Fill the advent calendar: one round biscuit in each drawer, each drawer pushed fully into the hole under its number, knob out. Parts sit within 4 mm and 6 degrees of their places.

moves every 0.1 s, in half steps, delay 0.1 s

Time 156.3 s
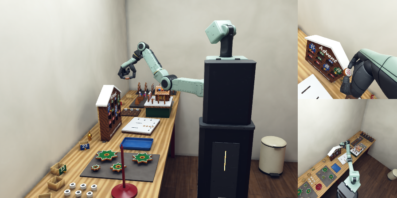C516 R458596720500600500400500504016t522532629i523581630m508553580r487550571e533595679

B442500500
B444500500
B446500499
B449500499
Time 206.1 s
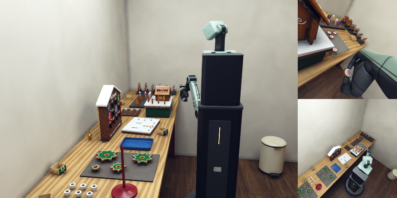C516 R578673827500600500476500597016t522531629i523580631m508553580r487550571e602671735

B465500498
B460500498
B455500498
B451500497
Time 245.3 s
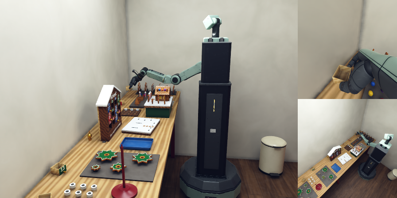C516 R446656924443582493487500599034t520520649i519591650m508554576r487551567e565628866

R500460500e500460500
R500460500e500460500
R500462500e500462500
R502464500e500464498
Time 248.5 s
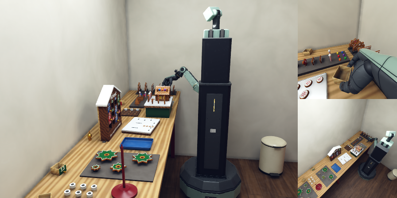C516 R543660913457582462432499574034t519520649i519591650m508554576r487552567e631657853

R591520491499482498500
R570520492498486500500
R546522497498490500500
R523524499
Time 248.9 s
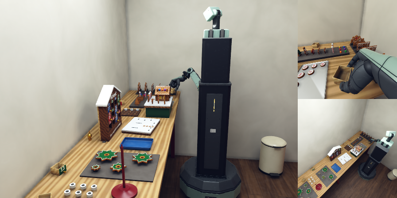C516 R561664911462582457424499565034t519520649i519591650m508554576r487552567e638658848

R508524500500498498500
R502518500
hold
hold
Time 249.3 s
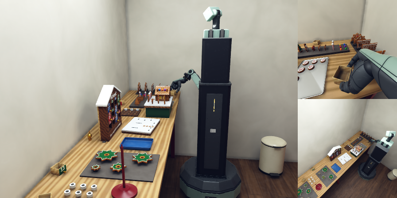C516 R563668911463582456423499564034t519520649i519591650m508554576r487552567e639659847

R498506501498500500500
R498514501
R498526501498498501500
R497536503
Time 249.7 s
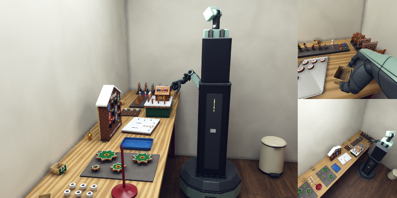C516 R562671911463581455423500564034t519520649i519591650m508554576r487552567e639659847

R497540503500500502500
R498540501
R500530500
R500518500
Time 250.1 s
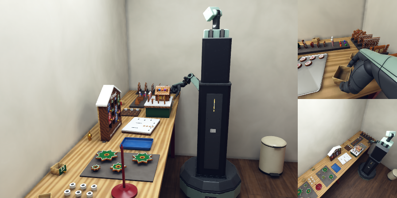C516 R562680912463581454422500563034t519520649i519591650m508554576r487552567e640659845

R500508500
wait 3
Rt501514498i502487498
Rt501505501i501499501m500499502r500500501
Rt501488502i501512502m500499506r500498504
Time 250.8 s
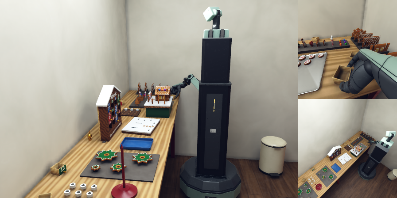C516 R562681912462581454423500563034t519520649i519591650m508554576r487552567e640659844

Rt501478501i500528499m500500507r500497508
Rt500471498i500530497m500500507r500498509
Rm500500507r500498508
Rt500487497m500499506r500499505
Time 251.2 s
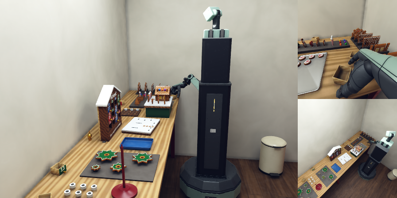C516 R562681912462581454423500563073t519495649i520621649m508553584r487549576e640659844

hold
hold
Rt500499500
hold
R500498500
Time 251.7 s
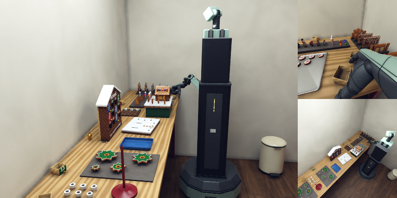C516 R562681912462581454423500563083t519487647i520625648m508553589r487548580e640659844

R500490500
R500478500
R500462500
R499454498t500502501i500494502
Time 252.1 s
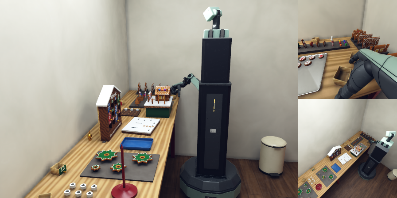C516 R562679912462581454423500563083t519487647i520625648m508553589r487548580e640659845

R492464490500494498500t500505501i500490501
R484480482505486497500t500508501i500488501
R474492471508478494500t500510501i500489500
R466498461510472492500t500510501i500490500
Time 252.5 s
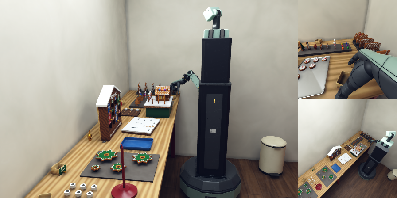C516 R560671909466582454420500559074t519491648i520614650m508553589r487548580e638658847

R461500456512470493500t500507500i500489498
R461502451514468493500t500505499i500489493
R462504452514468495500t500503498i501490487
R462504452514468495500t500506500i502491484
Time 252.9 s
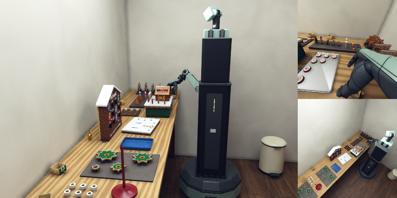C516 R553672900482588457408500539055t520502649i520599647m508553589r487548580e634658850

R462502454516468496500t500508499i501494489
R462502452515468498500t500509495i501497493
R462502452515468499500t501510488i501497498
R461502451515468499500t502511482
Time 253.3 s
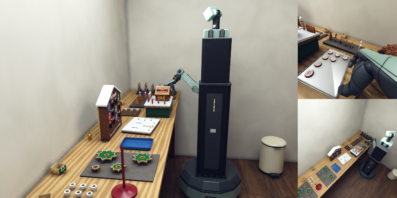C516 R545673889495593464401501515041t520511648i522590631m508553589r487548580e629657851

R463502450515468499500t502510485i500499500
R465500450516468502500t499502501i500497499r500500499
R465498450516470504500t499498502i499500500r500501500
R465498450514470503500t500502497
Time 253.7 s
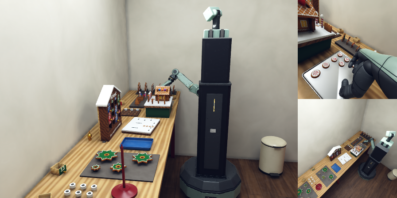C516 R537673878503597476401500490028t522523632i522587630m508553589r487548580e624656850

R465498450514468503500t500502497i500499500
R462498452515468506500t501506498i501495498m500500497r500500497
R464500452515468508500t501500498i500501500m500500501r500499500
R467500451513470507500t500500498i500501500m500500501
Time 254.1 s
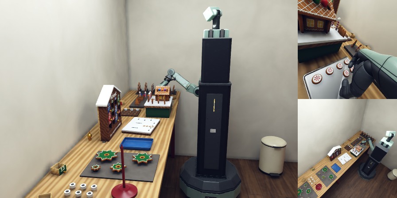C516 R528673868505599489406501466026t521524632i522585630m508553589r487549579e618655849

R472502456511472507500t500499498i499503501r500500502
R476506465509476506500t500500499
R485516478505486503500
R492526490501494502500i500501500
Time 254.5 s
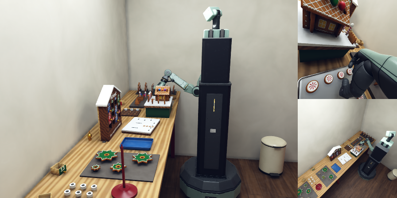C516 R522674859501600499416500446026t522525629i522587630m508553589r487548580e614654847

R497528495
R500524498
R502514500
hold
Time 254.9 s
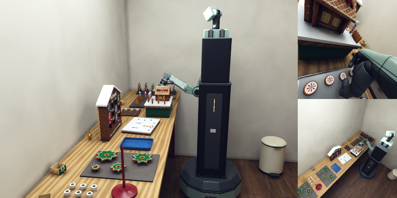C516 R520679857500600499417500444026t522525629i522588630m508553589r487548580e615654846

hold
R500504500
R500512502502500500500
R499520504
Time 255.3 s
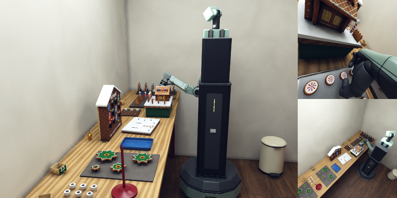C516 R521680857500600499417500444027t522525629i522588630m508553589r487548580e616655846

R500528502
R500534502
R500532502
R500522500
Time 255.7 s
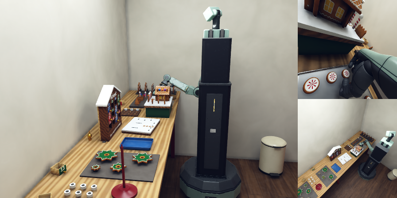C516 R520687858500600500417500444027t522525629i522588630m508553589r487548580e617655845

R500514500
hold
hold
Rt500502500i500499501
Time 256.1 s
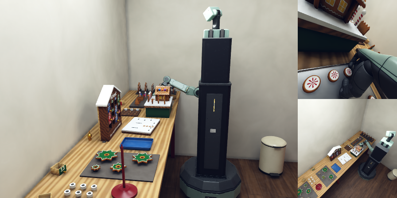C516 R520690858500600500417500444026t522525629i522588630m508553589r487548580e618655845

Rt500505500i500495501
Rt501509500i501492501
Rt500510500i501490501
Rt500500499i500499499m500500499r500500499
Rt500499499i500500499m500500496r500500496
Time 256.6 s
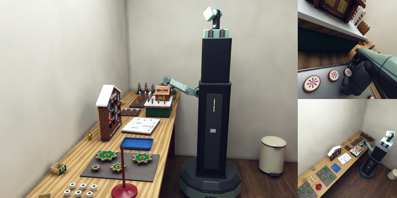C516 R520690858500600500417500444016t522532629i523581630m508553589r487548580e618655845

Rt500501499i500499499
Rm500500496r500500496
Rm500500496r500500497
Rt500502499i500498500m500500496r500500497
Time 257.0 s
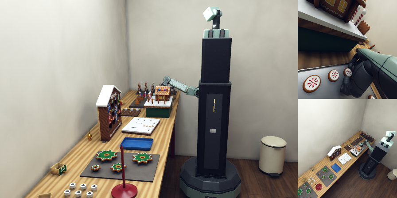C516 R520690858500600500417500444017t522531629i523581629m508553585r487549576e618655845

Rt501502499m500500496r500501497
hold
R500500500r500501498
R500498500
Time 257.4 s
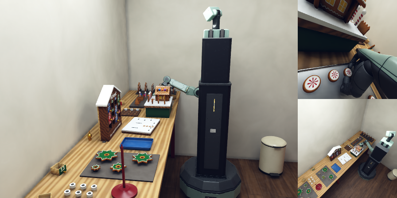C516 R520690858500600500417500444016t522532628i523581630m508553580r487549572e618655845

R500494500t500502500i500497500
R500492500
R500488500
R500484500
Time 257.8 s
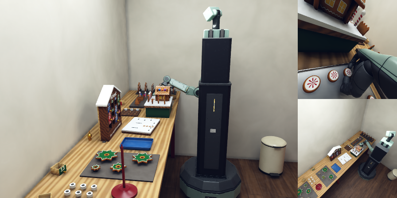C516 R520689858500600500417500444016t523532629i523581630m508553580r487550571e618655845

R500470500
R505460505
R517464523500506500500
R531474541500512500500
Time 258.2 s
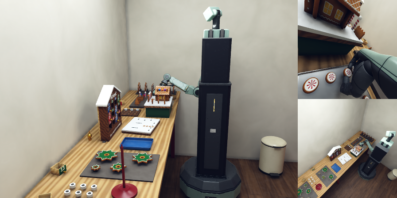C516 R521683858500600500417500444016t522531629i523581630m508553580r487550571e616655846

R549478561500518500500
R560480576500522500500
R562482581500524500500
R564482582500524498500
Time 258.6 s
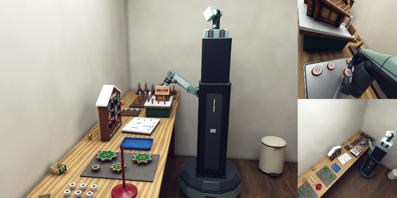C516 R530677871499600500411499455016t522531629i523581630m508553580r487550571e622656847

R564478584500524498500
R562476581500524498500
R562474581500524498500
R562474581500524498500
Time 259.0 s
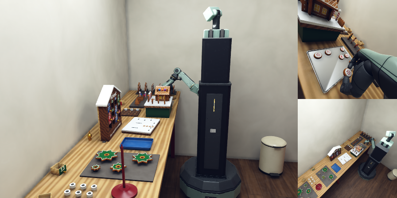C516 R545672889499600500404499473016t522531629i523581630m508553580r487550571e627657850

R554478573502522499500
R547486561503518497500
R531502541500512498500
R515520522500506498500
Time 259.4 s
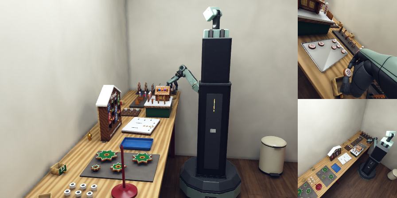C516 R557668905499600500401499489016t522531629i523581630m508553580r487550571e629656854

R506528508
R501524502
R500514500
R500506500500502500500
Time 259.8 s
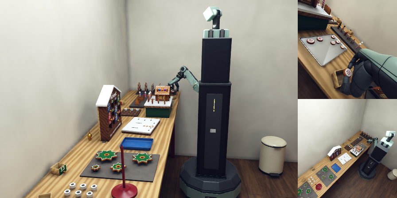C516 R559673908500600500400500492016t522531629i523581630m508553580r487550571e631657853

hold
hold
R498502500
R498508500
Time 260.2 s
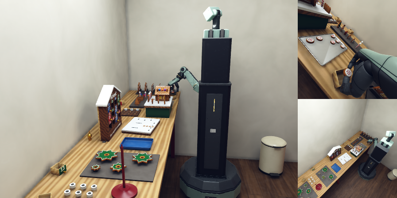C516 R559673908500600500400500492016t522531629i523581630m508553580r487550571e631657853

R496516499
R496520499
R498522500
R498524500
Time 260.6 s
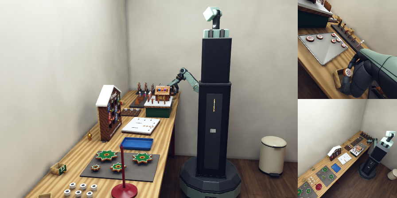C516 R558677908500600500400500492016t522531629i523581630m508553580r487550571e632657852

R500518500
R500510500
hold
hold
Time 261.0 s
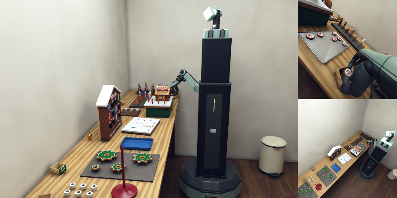C516 R558681908500600500400500492016t522531629i523581630m508553580r487550571e633657851

R500500500t500501500i500499500
Rt500499500i500501500
hold
Rt500499500i500501500
Rt500498500i500501500
Rt500496501i500503500
Rt500497500
Rt500499500m500500504r500499504
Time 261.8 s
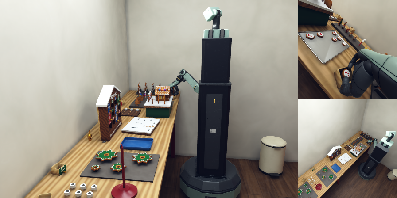C516 R558681908500600500400500492020t522529629i523583631m508553580r487550571e633657851

Rm500500505r500499505
R500498500
R500488500m500500502
R500476500m500500502r500500502
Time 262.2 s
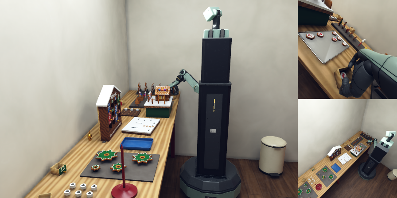C516 R558680908500600500400500492022t522527629i523585630m508553585r487549576e633657851

R500470500m500500503r500500503
R500472500m500500503
R500484500m500500503r500500502
hold
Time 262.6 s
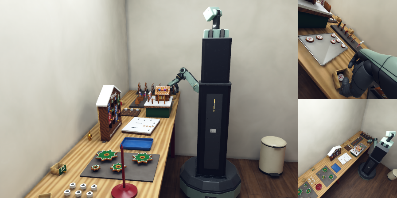C516 R558675908500600500400500492022t522527629i523585630m508553588r487549578e631657852

hold
hold
Rt500498504i498504506
Rt500487515i497517516
Rt502472519i497531518
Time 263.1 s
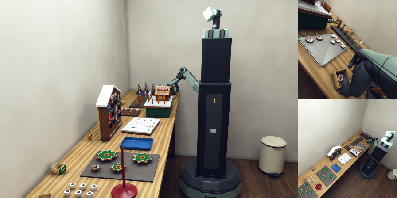C516 R558674908500600500400500492025t522526632i522588635m508552589r487549579e631657853

Rt499468514i499533510
Rt498473504
Rt497486499
Rt498494498
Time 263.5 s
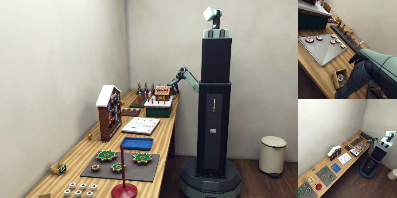C516 R558674908500600500400500492081t521489648i520624649m508552589r487549579e631657853

Ri500501500
hold
hold
R501498502498502501500t500504501i500498500
R503498505494506501500t500507501i500496501
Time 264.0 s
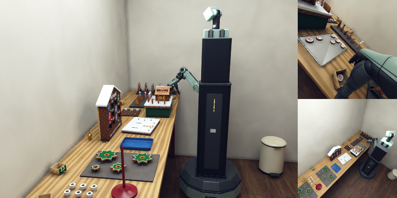C516 R558674908500600500400500493082t520487647i520624649m508552589r487549579e631657853

R506496508490512500500t500510502i500493501
R508494508487518501500t500511501i500494500
R510494511484522500500i500494499
R511492513479526501500t500505499
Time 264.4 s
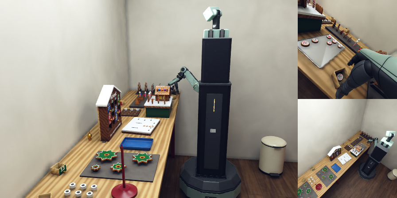C516 R560673910499600491400499504063t520500651i520610652m508552589r487549579e631657854

R513492515479528503500t500504498
R513492515479528503500t499507499i499498498
R513492515478526505500t499504500
R513492514480526507500t500504500i500496500
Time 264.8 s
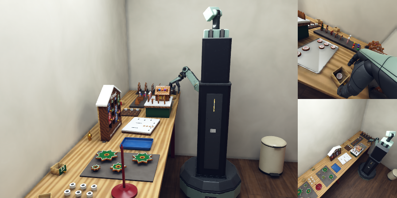C516 R562671912494597475403500525054t520507649i519607650m508552589r487549579e632656856

R515492514482528508500t500501500
R515490514482528508500t500504500i500495501m500500499r500500499
R513490514482526508500t500501500i500498500m500500501r500500501
R514492512481526510500m500500501
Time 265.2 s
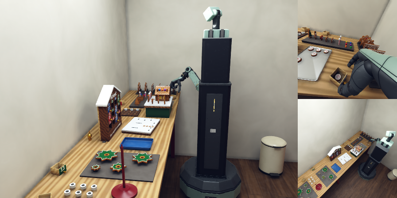C516 R565669915481591464411499545049t519510649i519603650m508553589r487549579e635657856

R514494512481526510500t500504500i500496500m500500498r500500499
R514496510485524511500t500501500i500499500m500500499r500499500
R511500507489518510500t500503500i500497500r500500499
R507506506492512506500t500499500i500501500m500500501r500500501
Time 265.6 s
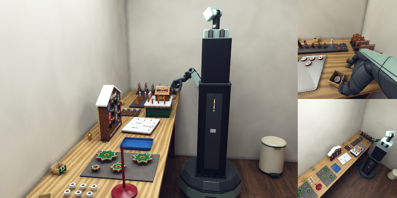C516 R567667917466584457421499561046t520512649i519601650m508552588r487548579e638657853

R503514503495506503500
R500520500
R500514500
hold
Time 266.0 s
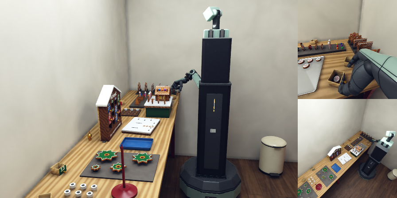C516 R567670917463582456423500564047t520511649i519601650m508553589r487548580e639658851

hold
R495506495
R491512487
R482520479
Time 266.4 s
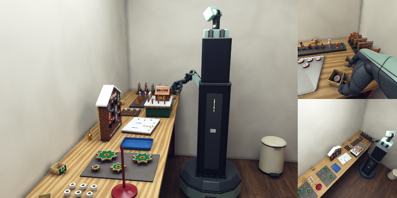C516 R567672917463582456423500564047t520511649i519601650m508553589r487548580e639658850

R479528476500498498500
R484536482
R492536492
R499528498
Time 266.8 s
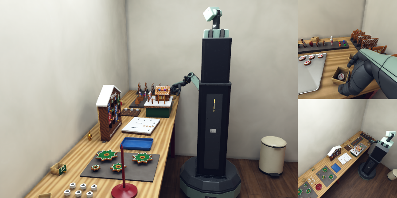C516 R563678913464582456423500563047t520511649i519601650m508553589r487548580e640659846

R500520500
R500510500
hold
hold
